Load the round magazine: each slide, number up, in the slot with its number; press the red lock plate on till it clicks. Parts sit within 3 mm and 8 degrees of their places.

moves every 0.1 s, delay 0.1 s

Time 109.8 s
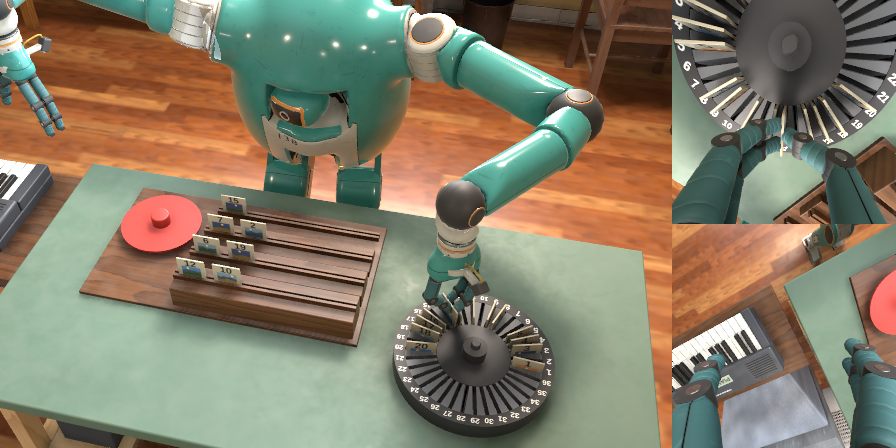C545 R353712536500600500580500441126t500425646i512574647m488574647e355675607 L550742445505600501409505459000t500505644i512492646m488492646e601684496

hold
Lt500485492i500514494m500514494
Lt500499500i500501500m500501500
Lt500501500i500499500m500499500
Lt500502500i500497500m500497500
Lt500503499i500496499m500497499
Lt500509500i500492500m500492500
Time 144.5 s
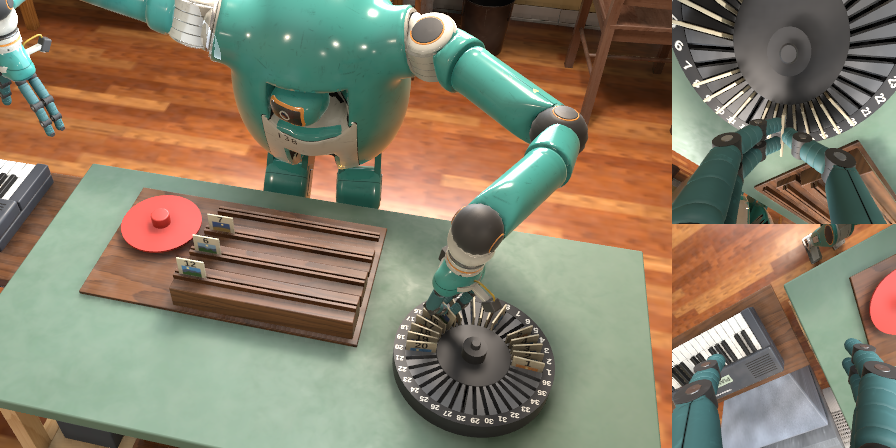C545 R353712535500600500580500441126t500425646i512574647m488574647e355674607 L548739441495598517417506444000t500505645i512492646m488492646e594688491

L496506506489500493500t500470480
L497504503493500496500
hold
hold
hold
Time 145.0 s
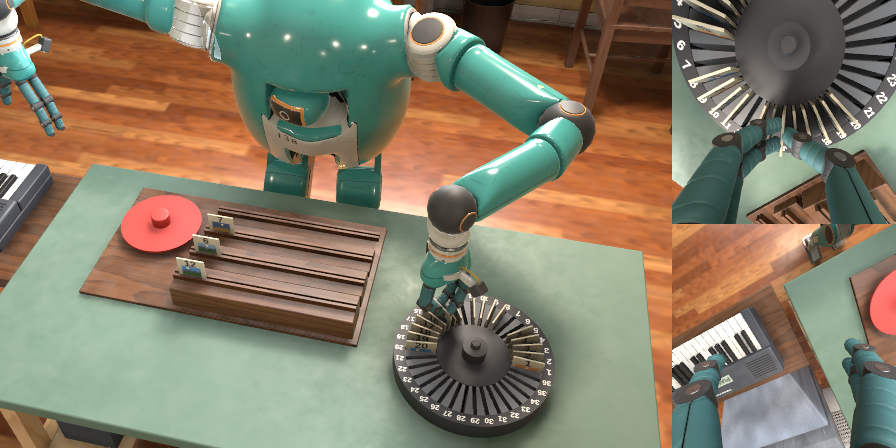C545 R353712536500600500580500441126t500425646i512574647m488574647e355674607 L546741443504600502418505443000t500505645i512492646m488492646e597688493

Lt500484492i500514494m500514494
Lt500499500i500501500m500501500
Lt500501500i500499500m500499500
Lt500502500i500497500m500497500
Lt500503499i500497499m500497499
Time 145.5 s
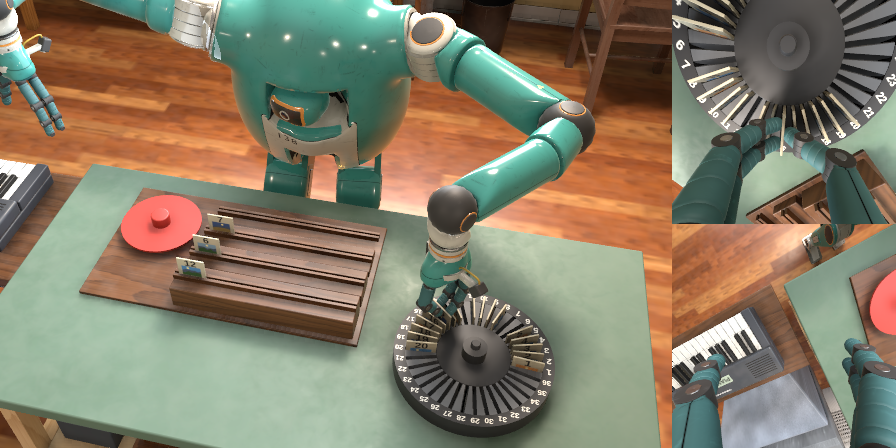C545 R353712536500600500580500441126t500425646i512574647m488574647e355674607 L546741442504600502418504443000t500508646i512490647m488490647e597688493

Lt500509499i500492499m500492499
Lt500512499m500491500
Lt500513500m500495501
L500500500t500511501
Lt500504501
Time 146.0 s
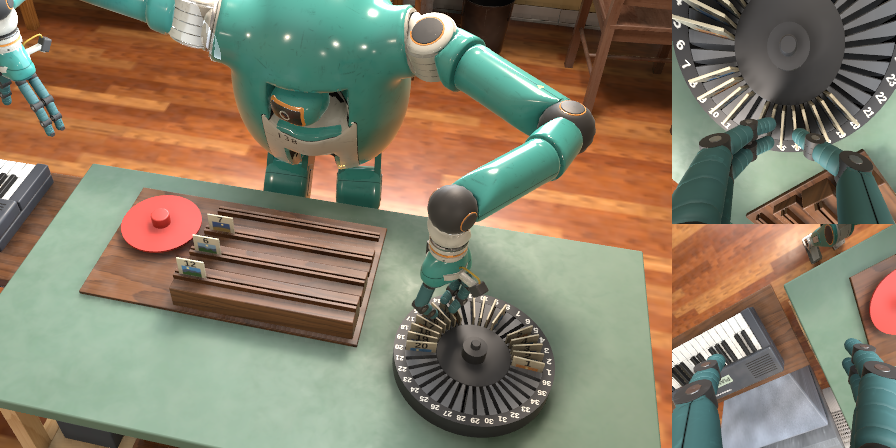C545 R353712536500600500580500441126t500425646i512574647m488574647e355674607 L546741443504600502418504443020t500520645i512483646m488482646e597688493

L500495501t500498501
L498487501
L488481506500497500500
L472482514500494500500
L457486522500491500500t500499500
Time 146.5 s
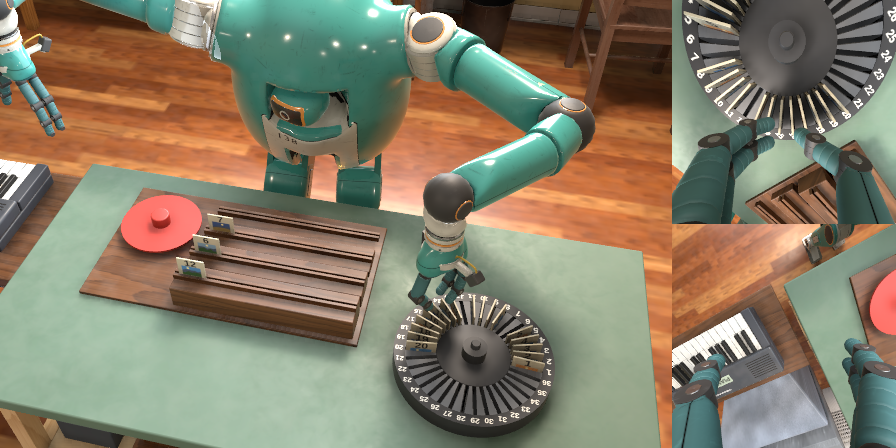C545 R353712536500600500580500441126t500425646i512574647m488574647e355674607 L543736445504600502420504441020t500519646i512482646m488482647e597686493

L447491527500489500500
L443495530500488501500
L442498531500488501500
L443500530500487501500e465501483
L442500530499487501500
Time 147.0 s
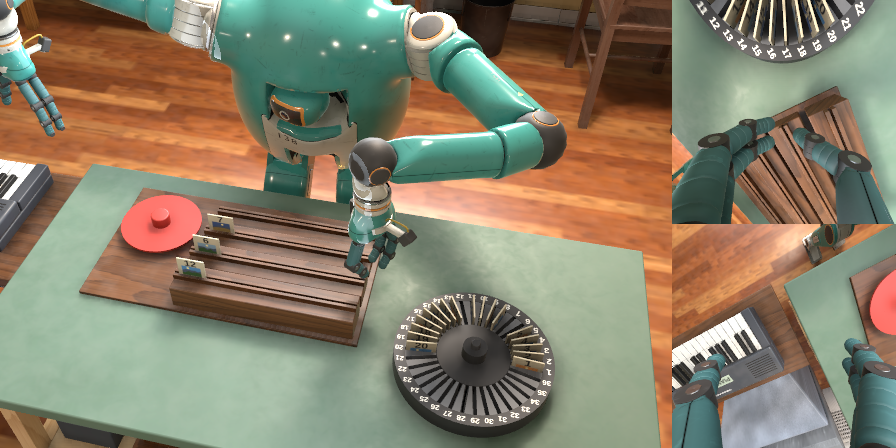C545 R353712536500600501580500441126t500425646i512574647m488574647e355674607 L514732460503600502433503425019t500519646i512482646m488482647e583687485

L442500531499488501500
L442500531500488501500
L442500531500487501500
L442499531499487501500
L442500530499487501500
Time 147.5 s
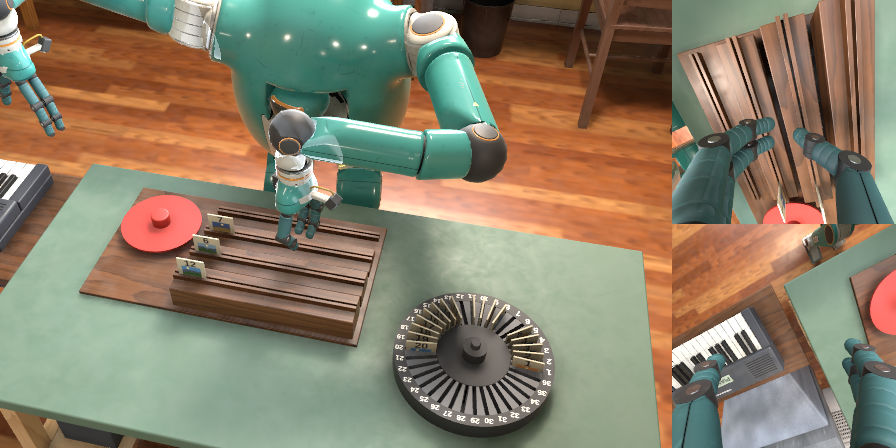C545 R353712535500600501580500441126t500425646i512574647m488574647e355674607 L483732476502600501452501412019t500519646i512482646m488482647e558687477

L442500531500488501500
L444500530500488500500
L448500528499489500500
L458501523499491501500
L472502515499494501500
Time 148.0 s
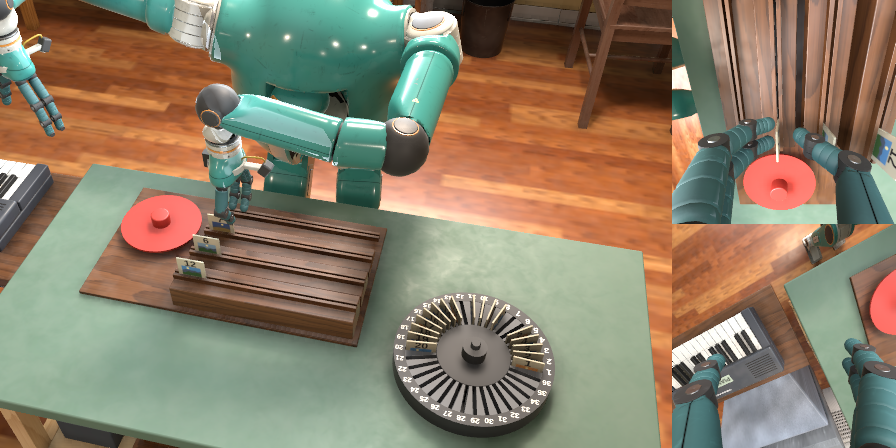C545 R353712536500600501580500441126t500425646i512574647m488574647e355674607 L453732492502600499473500404019t500519646i512482646m488482647e527686479

L485503508500496501500
hold
hold
hold
L500500500
